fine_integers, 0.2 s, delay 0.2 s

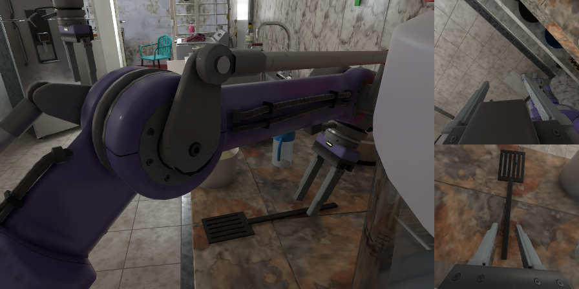R 551 -248 25, -31 23 -92, 59 80 0, 40. L 458 365 211, 0 0 -100, 0 -100 0, 80. Camera 74 -408 383, 70 57 -43, 63 -78 -2
55132,-24781,2472,-8656,-26261,-1741,3992,45831,36474,21055,-31416,-1,-1,8000

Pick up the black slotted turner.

55124,-24778,1684,-8655,-26263,-1741,3992,45833,36457,21047,-31415,0,0,8000
